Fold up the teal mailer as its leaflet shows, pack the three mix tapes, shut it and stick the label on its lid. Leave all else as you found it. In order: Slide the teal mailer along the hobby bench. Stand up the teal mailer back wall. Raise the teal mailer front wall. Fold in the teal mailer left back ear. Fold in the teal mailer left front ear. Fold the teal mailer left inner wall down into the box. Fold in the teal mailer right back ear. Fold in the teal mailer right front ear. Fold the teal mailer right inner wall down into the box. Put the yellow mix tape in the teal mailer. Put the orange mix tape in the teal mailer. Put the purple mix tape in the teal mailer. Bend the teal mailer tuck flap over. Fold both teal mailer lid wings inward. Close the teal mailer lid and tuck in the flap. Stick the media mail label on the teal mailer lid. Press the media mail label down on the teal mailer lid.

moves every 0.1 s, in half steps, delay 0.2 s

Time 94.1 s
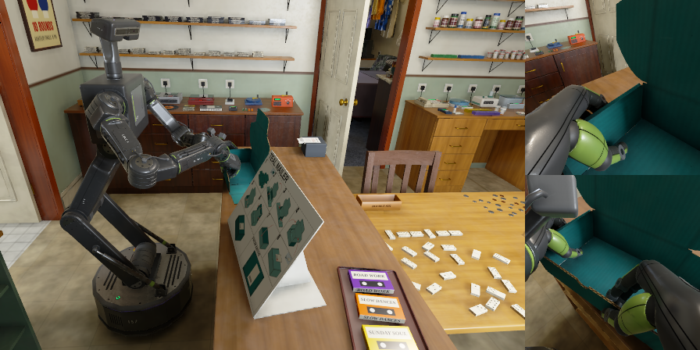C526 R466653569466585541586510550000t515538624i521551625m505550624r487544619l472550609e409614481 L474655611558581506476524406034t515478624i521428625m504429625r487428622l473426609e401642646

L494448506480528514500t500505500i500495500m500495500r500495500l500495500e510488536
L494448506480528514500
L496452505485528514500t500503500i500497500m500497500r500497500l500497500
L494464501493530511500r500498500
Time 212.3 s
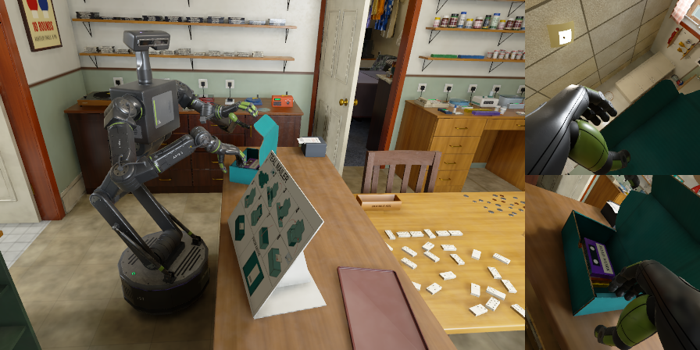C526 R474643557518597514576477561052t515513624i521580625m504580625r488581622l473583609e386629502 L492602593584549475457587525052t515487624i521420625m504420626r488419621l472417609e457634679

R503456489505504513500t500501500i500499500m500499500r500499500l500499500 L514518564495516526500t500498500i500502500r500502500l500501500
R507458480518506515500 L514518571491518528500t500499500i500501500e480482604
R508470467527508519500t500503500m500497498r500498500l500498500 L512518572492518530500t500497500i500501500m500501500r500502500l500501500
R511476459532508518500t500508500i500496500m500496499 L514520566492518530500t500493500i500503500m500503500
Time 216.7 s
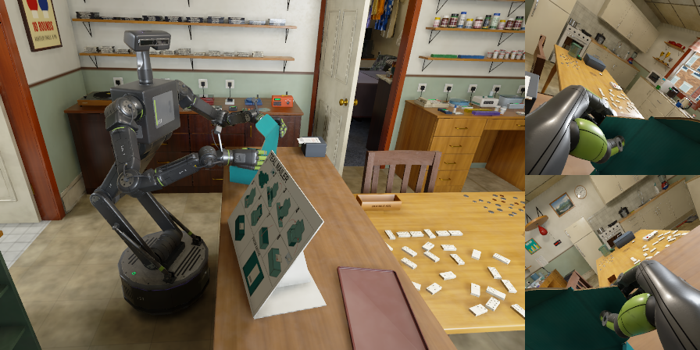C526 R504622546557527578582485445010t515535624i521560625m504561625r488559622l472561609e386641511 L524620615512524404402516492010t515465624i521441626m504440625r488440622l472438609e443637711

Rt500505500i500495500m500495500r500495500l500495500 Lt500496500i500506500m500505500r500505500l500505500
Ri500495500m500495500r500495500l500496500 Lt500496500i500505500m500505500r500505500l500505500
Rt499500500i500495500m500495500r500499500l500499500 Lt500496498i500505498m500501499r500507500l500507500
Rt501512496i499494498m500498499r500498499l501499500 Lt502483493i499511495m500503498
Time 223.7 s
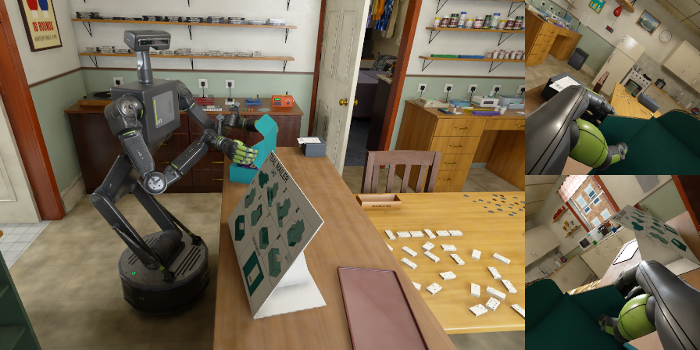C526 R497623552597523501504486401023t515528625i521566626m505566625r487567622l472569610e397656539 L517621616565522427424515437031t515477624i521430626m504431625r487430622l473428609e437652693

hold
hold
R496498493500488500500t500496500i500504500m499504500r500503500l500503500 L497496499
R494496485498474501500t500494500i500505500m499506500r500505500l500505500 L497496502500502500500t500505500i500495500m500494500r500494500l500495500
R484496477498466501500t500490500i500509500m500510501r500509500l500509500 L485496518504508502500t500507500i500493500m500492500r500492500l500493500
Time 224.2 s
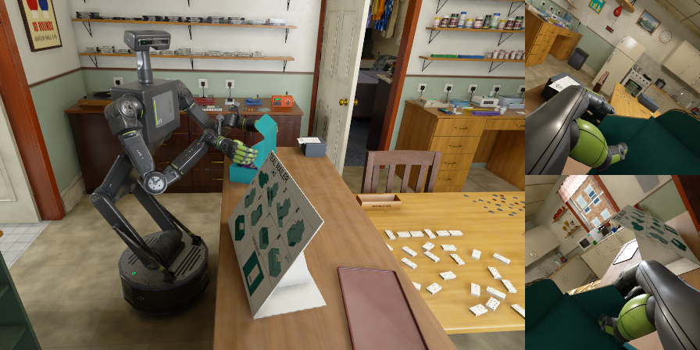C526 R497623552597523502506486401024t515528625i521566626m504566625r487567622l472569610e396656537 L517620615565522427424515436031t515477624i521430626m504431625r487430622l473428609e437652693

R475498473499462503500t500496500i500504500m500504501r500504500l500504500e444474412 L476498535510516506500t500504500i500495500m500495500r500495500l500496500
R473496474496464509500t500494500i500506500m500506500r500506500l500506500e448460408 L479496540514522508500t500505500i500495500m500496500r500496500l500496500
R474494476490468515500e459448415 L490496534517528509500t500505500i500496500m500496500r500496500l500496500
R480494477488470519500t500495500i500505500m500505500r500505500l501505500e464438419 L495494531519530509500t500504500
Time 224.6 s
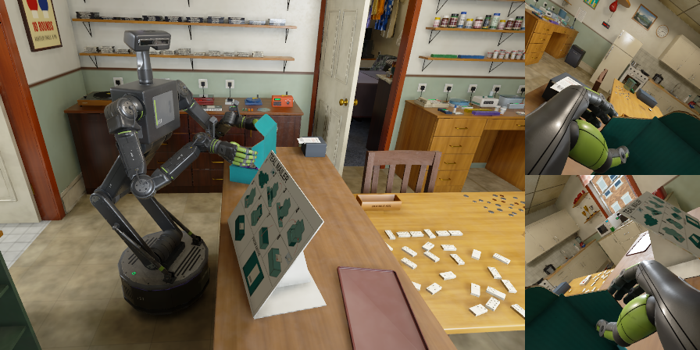C526 R494623548593525526530485406040t515520625i521574626m504574626r487575622l472577610e385650520 L514621620558528424419515444043t515482624i521424626m504424625r487423622l473422609e436648705

R480496474489470520500t500496500i500504500m500504500r500504500l501503499 L495496531519530509500t500503500i500497500m500497500r500497500l500496500
R479496475489468520500t500497500l500503499 L496496528517530509500m500498500
R480496477490468518500t500497500i500502500m500502500r500502500 L496496525516530507500t500502500i500498500r500498500
R489494481488468512500l500502500 L504492514512530497500
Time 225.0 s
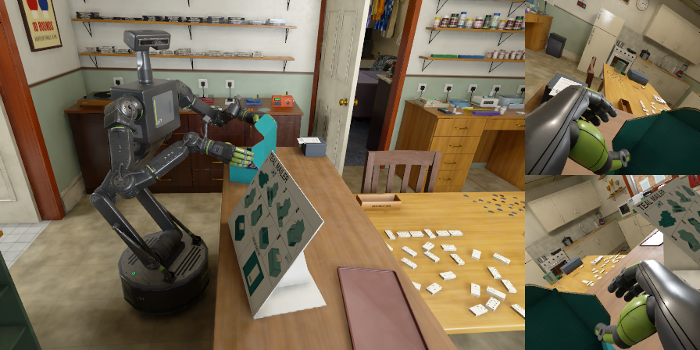C526 R489623543581540544553484417051t515514625i521580626m504580626r487580622l473582609e377636504 L512620626539542418408516465052t515487624i521420626m504420625r487419622l473416609e438632721

R499494487487468505500i500501500m500501500r500501500 L511492503508532490500m500499500
R508494490487468498500 L514494496506532487500
R513492495489466493500t500499500i500501500m500501500r500501500 L516492495505532485500i500499500
R514492496488466491500 L513492495504532484500
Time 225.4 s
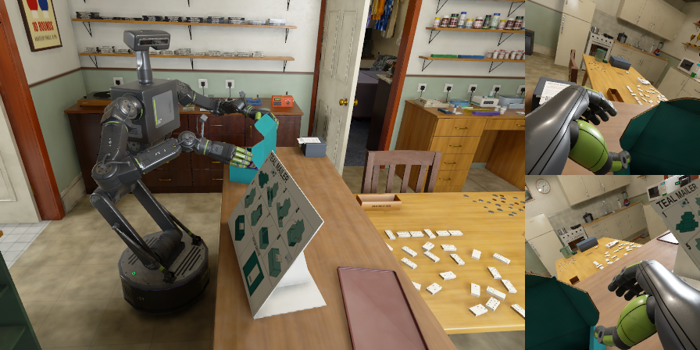C526 R487622540565550557572481434054t515512625i521581626m504581625r487582622l472584609e372623495 L513620628520548415403521489055t515488624i521418626m504418625r487418622l473416609e439621728

R512492497487466489500i500501500m500501500r500501500l500501500 L511492498504530484500t500501500m500499500r500499500l499499500
R510492497488470491500 L509492499506526487500
R508492498491476493500 L509492499506520490500
R508494498492480495500t500499500i500501500r500501500 L506494499504520491500i500499500
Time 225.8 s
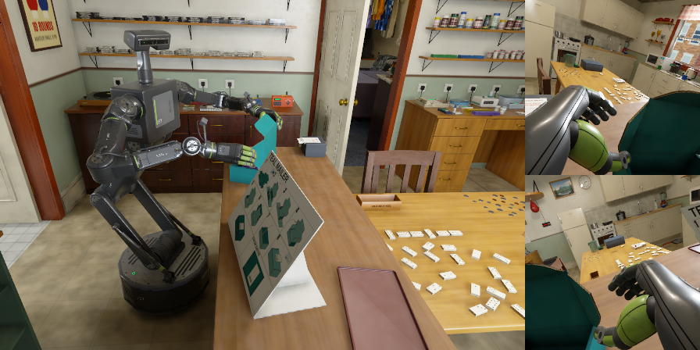C526 R490621540553551567585470456056t515511625i521582626m504582625r487583622l472585609e373612491 L516619627506550414406532512056t515488624i521418626m504418625r487417622l473415609e442610730

R508494498491480493500e517494502 L505496497503520489500
R509494499490478492500e520528511 L504492495503522489500
R507496500490474494500m500501500l500501500e525544518 L504494495505524488500t500501500m500499500r500499500
R507494500489470493500 L507492496504528486500
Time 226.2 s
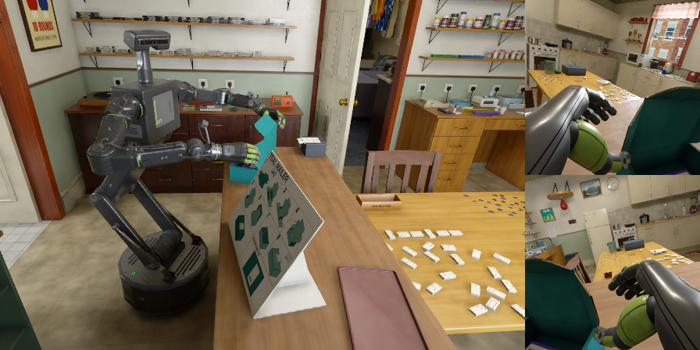C526 R492620539546553571588465469057t515511625i521583626m504582625r487583622l472585609e376608491 L518618627499552415411538524057t515489624i521417626m504417625r487417622l472415609e444611728

R507492500487468489500t500499500i500501500r500501500 L507494496505530485500i500499500l500499500
R508492502487466489500 L507494496507532484500e531512458
R508492502487466489500m500501500 L507492496506532483500t500501500
R507492500487466489500 L505492497504532484500
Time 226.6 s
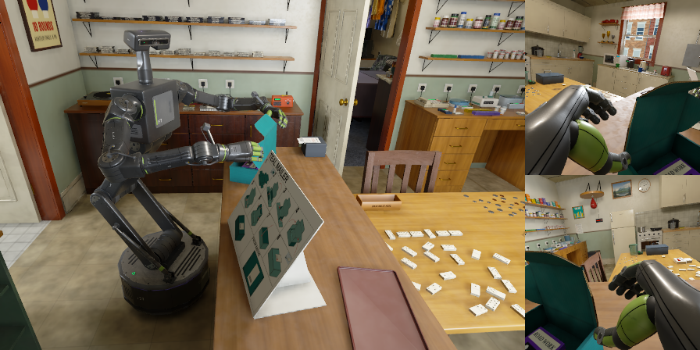C526 R494619539532557575590457495058t515510625i521583626m504583625r487584622l472586609e385618496 L519617626485556419423545545058t515490624i521416626m504417625r487416622l472414609e450618719

R507492500487466489500t500499500i500501500r500501500l500501500 L504492495504532484500m500499500r500499500l500499500
R505494501487466489500 L504494495507532484500
R505494501488468491500 L503492498507530484500
R503494501491478493500 L500494500504520491500
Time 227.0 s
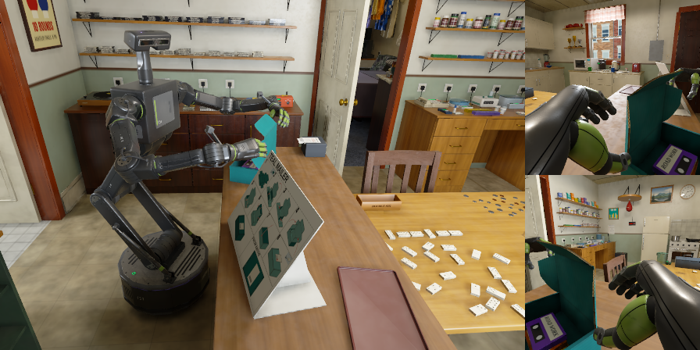C526 R495618539519562576585451519059t515510625i521584626m504584625r487584622l472587609e394619500 L520616625475561425440551561059t514490624i521416626m504416625r487416622l472413609e455618711

R498496501
hold
hold
hold
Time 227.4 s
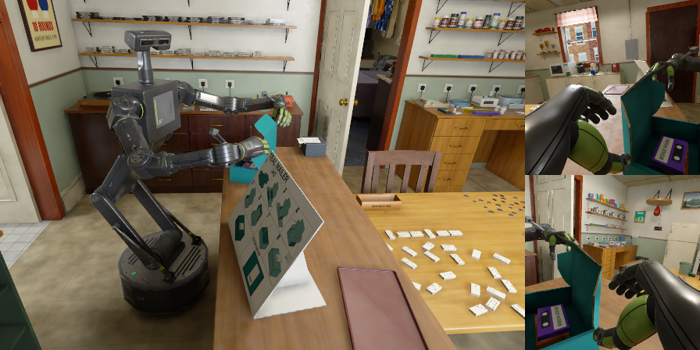C526 R496617539510566575578449535060t515509625i521584626m504584625r487585622l472587609e402617504 L521616625468565431453553571059t514490624i521416626m504416625r487415622l472413609e459616704

R498500501
L500500500
hold
L498498501
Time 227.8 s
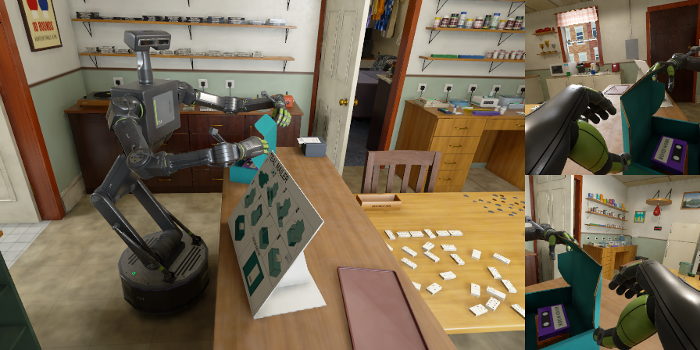C526 R496617539510566575578449535060t515509625i521584626m504584625r487585622l472587609e401617504 L521616625469565431453553571059t514490624i521416626m504416625r487415622l472413609e459616704

hold
hold
R527496521 L513496471
R552496546 L524494442
R548496558 L512496433
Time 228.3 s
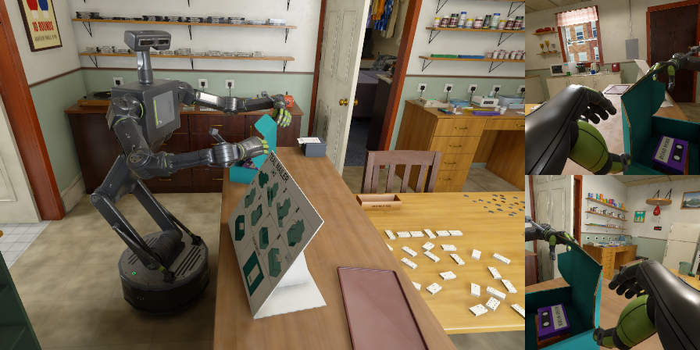C526 R496617539510566575579449535060t515509625i521584626m504584625r487585622l472587609e401617504 L521616625469565431453553571059t514490624i521416626m504416625r487415622l472413609e459616704

R526498556e525496518 L493498441
R507496556 L477496449
R499496554 L471496454e500504493
R497498550 L472498461t501500500
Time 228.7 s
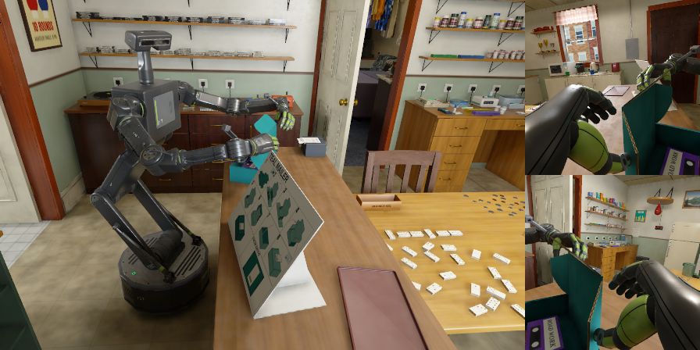C526 R506617552510566575579449535061t514509625i521584626m504584625r487585622l472587609e410616510 L522616610468565431453553571060t514491624i521416626m504416625r487415622l472413609e463616694

R495502547 L472502468t502499500
R480512533t502503500 L465512484t503498500
R463520520t502504500 L457520502t504497500
R453522511t502504500 L453524511
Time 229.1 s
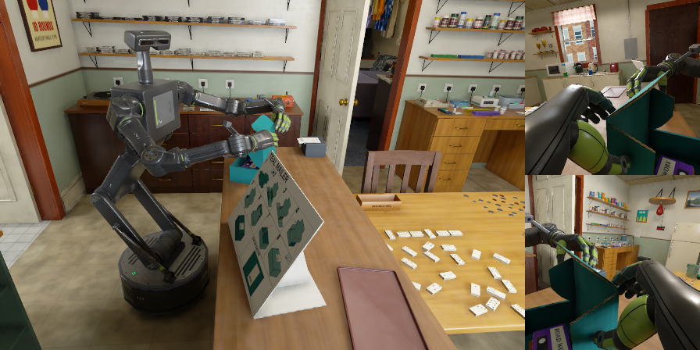C526 R504618561510566574579449535062t514507624i521584626m504584625r487585622l472587609e409618510 L516617603469565431453553571062t513493624i521416626m504416625r487415622l472413609e462617696

R452522510t502503500 L454524513t503497501
R457528509t502502500 L459528513
R464534510 L465536511
R470540508 L470542508
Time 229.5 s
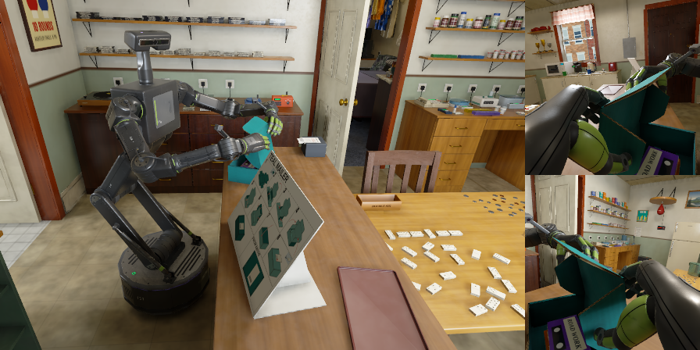C526 R495624563510566574579449535060t515510624i521586626m504584625r487585622l472587609e400623506 L507622606469565431453553571060t516490625i521415626m504416625r487415622l472413609e457623703

R475542508i500498500e476518495 L475542505e481518516
R478546506 L480544505i500501499e484516509
R482544506t501500500 L486544504t500500499e486520504
R489530502i500496499 L491526501
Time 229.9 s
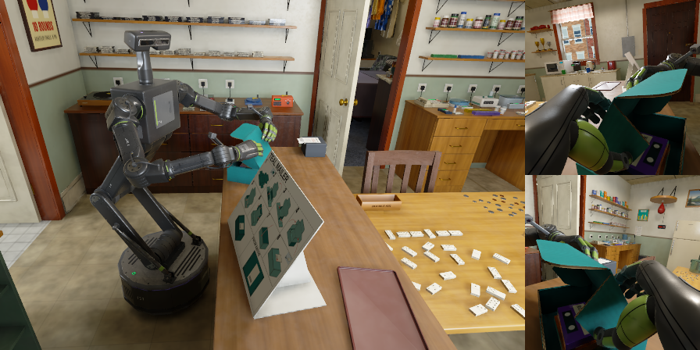C526 R490633565510566574579449535060t515510624i521586626m504584625r487585622l472587609e395627505 L502632608469565431453553571059t516490625i521416625m504416625r487415622l472413609e452627707

L496508500
R498502501t501500500m500499500 Lt499500500i500500501
Ri499495500
hold
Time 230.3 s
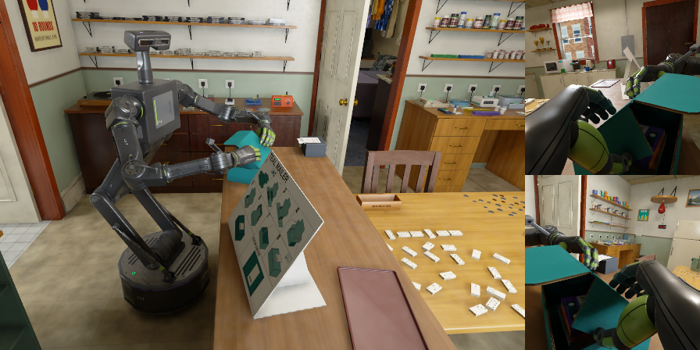C526 R489636565510566575578448535061t515510624i521586625m504586625r487585622l472587609e393630505 L501635608469565431453553571060t516491624i521416625m504416625r487415622l472413609e451629708

Ri499495501m500498500
Ri500494501
L497496499
Rt501500501 Lt501498501
Ri499494500m500498500
Ri499494500
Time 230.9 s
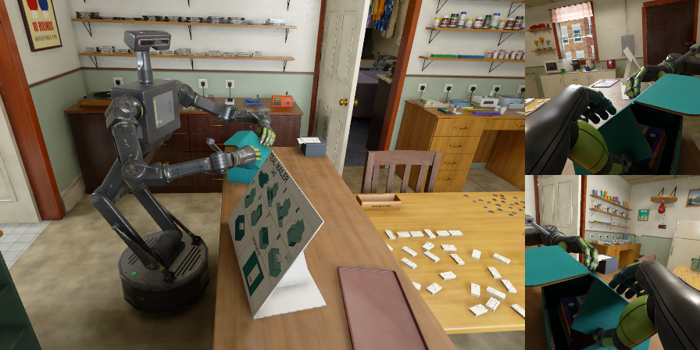C526 R489636565510566575578448534061t515509624i521585626m504585625r487585622l472587609e393629505 L501635608469565431453553571061t514492624i521416626m504416625r487415622l472413609e451629708

Lt501497500
Rt500503500i500497500r500495500l500494500
Rt500507500i500496500m500498500 L504488511
L512474532
L517466545
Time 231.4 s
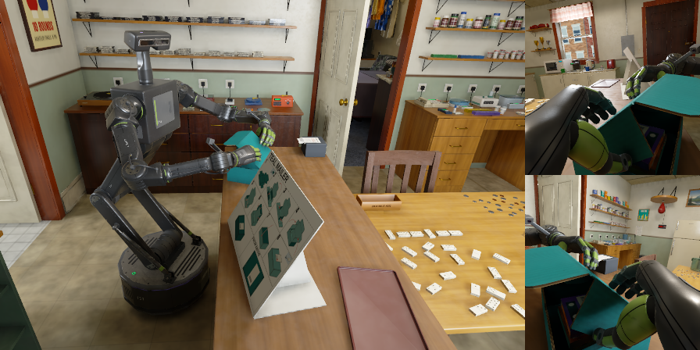C526 R489636565510566575579449535060t515510625i521585626m504585625r487582622l472584609e393629505 L501635608468565431453553571061t515491625i521416626m504416625r487415622l472413609e451628708

Rt501504500m500497500 L518466547t501498500i500501500m500501500r500501500l500502500
Rt501503499m500498500 L510460536505498492500t500497500i500502500
L498456524514496480500t500499500i500500499l500501500
Rt500501500i499497500 L490452515520496474500t500496500i500502500m500502500r500502500l500501500
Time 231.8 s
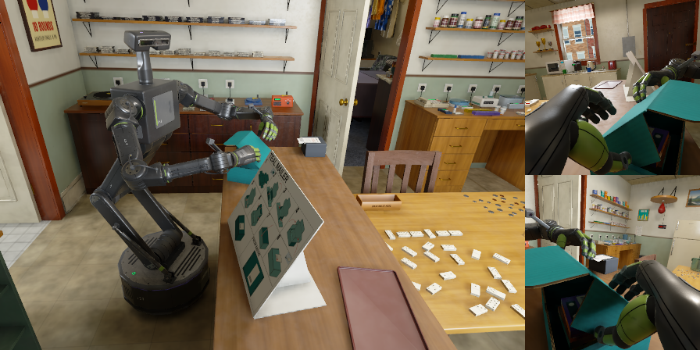C526 R489636565510566575578449534058t515512625i521586626m504585625r487581622l472581609e393629505 L506628617469565431453553571058t515489625i521416626m504416625r487415622l472414609e451624712

Rt501500500i499498500m500499500 L487450510521496473500t499500500i500501500m500501500r500501500
Rt501499500 L487450510520496472500t500495499i500504500m500502500r500503500l500503500e504450523
Rt501499500i500499500 L487450510520496472500t499500500i500501500r500501500l500501500
Rt501499500 L487452510522496471500t500495500i500503500m500502500r500503500l500503500
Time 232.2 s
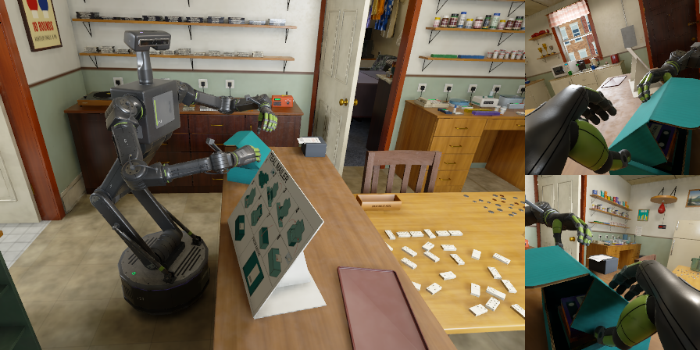C526 R489636565510566575578448534059t515512625i521586625m504585625r487581622l472581609e393629505 L505619621485579440461550577054t515486625i521418625m504417625r487417622l472415609e452614718

Rt501499500m500499500 L486452508523496472500t499500500i500501500r500501500l500501500
Rt501499500r500500499 L487456505520494474500t500496500i500503500r500503500l500503500
Rt501499500 L484460500516490476500t500501500i500501500m500501500r500501500l500501500
L478474487509482483500t501496500i500503500m500502500r500502500l500501500
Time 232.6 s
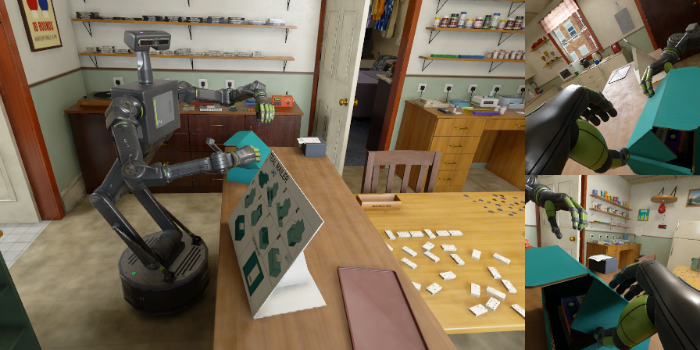C526 R489636565510566575578449535060t515510624i521586625m504585625r487581622l472581609e393629505 L503609623505589454468545583048t515483624i521421625m504419625r487419622l473418609e452605721

L472486472501472490500t500502500i500501500m500503500
L469494463497468495500
Rr500500501 L467494459495466496500i500499500
L469494460494466494500t500501500
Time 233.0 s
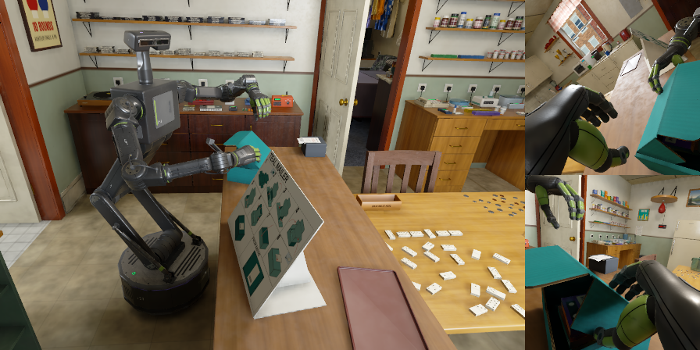C526 R489636565510566575579449535060t515510624i521586625m504585625r487581621l472581609e393629505 L499605620521590461460545580045t515482624i521423625m504422625r487421622l473419609e452602722

Ri500499500m500499500 L469494460494466494500
L469496460494464494500
L470494462494464494500
Rt501498500 L472492461494464494500e541502427
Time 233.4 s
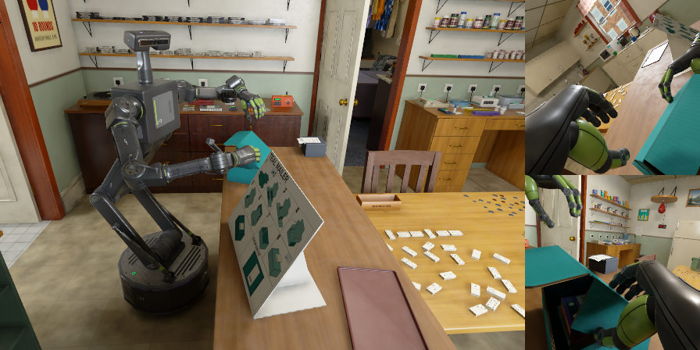C526 R489636565510566575579449535061t515510624i521586625m504585625r487582622l472581609e393629505 L493604611534587464443549566047t515484624i521422625m504422625r487422622l473419609e458604713

L471494459494464494500
L469494460494466494500
L470496462494466494500
L478494474497474495500
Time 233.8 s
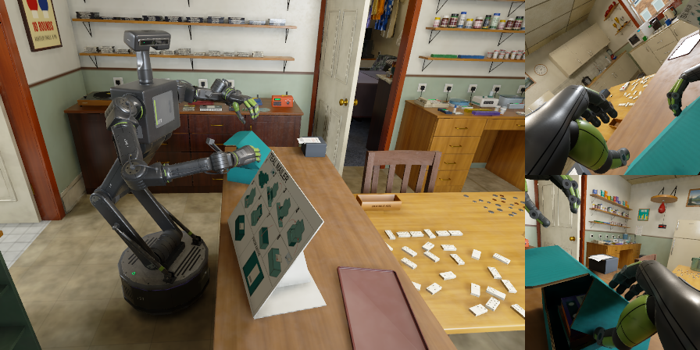C526 R489636565510566575579449535061t515510624i521586625m504585625r487582622l472581609e393629506 L487603602546584471430555546047t515484624i521422625m504422625r487422622l473419609e466604695

hold
hold
hold
hold
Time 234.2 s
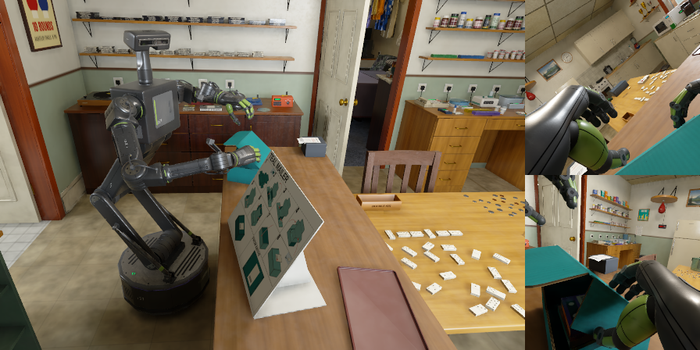C526 R489636565510566575578449535061t516510624i521587625m504585625r487582622l472581609e393629506 L484602598552582476425557534047t515484624i521422625m504422625r487422622l473419609e468604685

hold
hold
L498500504
hold
hold
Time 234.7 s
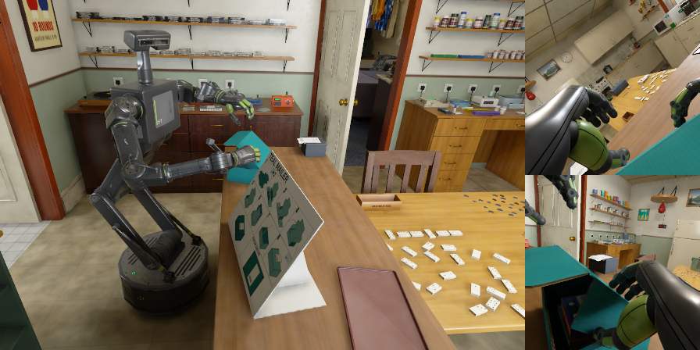C526 R489636565510566575579449535061t515510624i521587625m504585625r487582622l472581609e393629505 L484603598552582476425557534047t515484624i521422625m504422625r487422622l473419609e468604685

L487530478
R498502501 L476560456
L476564463e498536469
Rt499499500 L484552484e496528493
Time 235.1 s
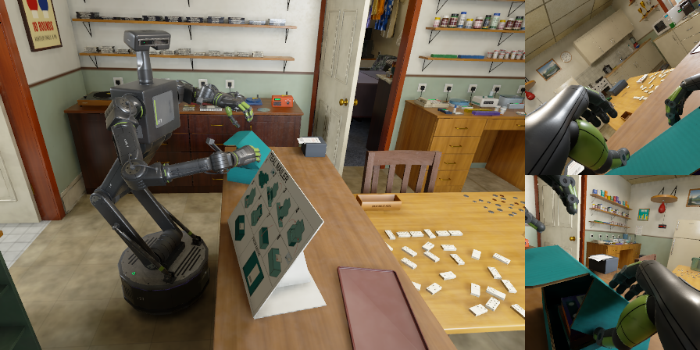C526 R489636565510566575579449535061t516510624i521587625m504585625r487582622l472581609e393629505 L482609593552582476425557534047t515484624i521422625m504422625r487422622l473419609e468608680

L494542497500500504500e495520503
R497498499 L500534500502500508500
R498486480 L503520501
R497470460
